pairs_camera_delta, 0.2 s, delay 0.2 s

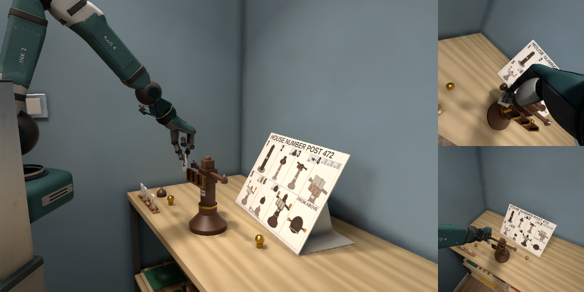R -116 30 1065, -1 97 24, 86 -11 50, 0, tips 15 40 124, 16 55 125, 6 45 63. Base. Camera 1278, 0 -98 -19

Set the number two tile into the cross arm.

position x=+10 y=-3 z=-22 rotation rx=+0.5 ry=+1.9 rz=-2.0 thumb thumb_x=+1 thumb_y=+8 thumb_z=-3 index index_x=+1 index_y=-8 index_z=-3 middle middle_x=+0 middle_y=+0 middle_z=+0 | base forward=+0 left=+0 turn_left=+0.0
